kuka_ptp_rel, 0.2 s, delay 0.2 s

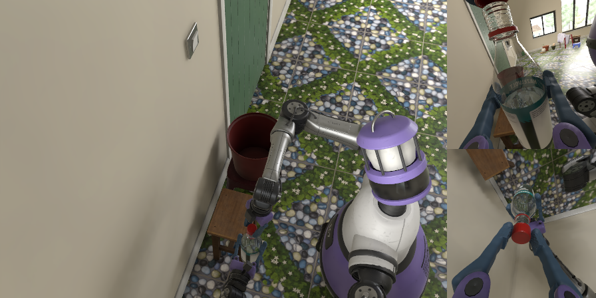R joints 95 6 -85 98 -93 85 -141, 419 78 813, 14 17 -98, -79 61 0, 32. L joints 72 47 -115 95 21 48 -142, 421 77 682, -3 -100 0, -100 3 0, 75. Torso joints 20. Camera 273 665 2177, 20 -52 -83, -95 -31 -4

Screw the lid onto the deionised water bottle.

R: PTP_REL {A1 -0.02, A2 0.01, A3 -0.05, A4 -0.02, A5 -0.03, A6 -0.05, A7 -0.03}
R: GRIP(22.8)
L: GRIP(65.9)
